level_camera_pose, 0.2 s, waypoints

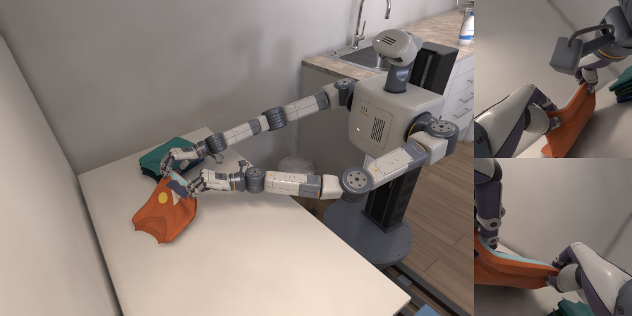R -316 691 852, -66 67 -34, -60 -74 -30, 3, tips 15 34 126, 22 52 126, 3 52 127, -13 47 122, -28 49 110. L -210 692 764, -82 57 -7, 56 82 5, 4, tips 16 -34 126, 21 -53 126, 4 -53 126, -13 -48 122, -28 -49 109. Base. Camera 1567, -5 59 80, 100 8 0
R421673463434567466440426470003t500500500i500500500m500500500r500500500l500500500 L448673441418557493556582505004t500500500i500500500m500500500r500500500l500500500 B500500500

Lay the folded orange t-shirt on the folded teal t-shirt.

R420672466434567466440426470000t502524492i498485494m501492496 L446672444417555493555583504000t502476491i499514495m500506497r500502499l500499500
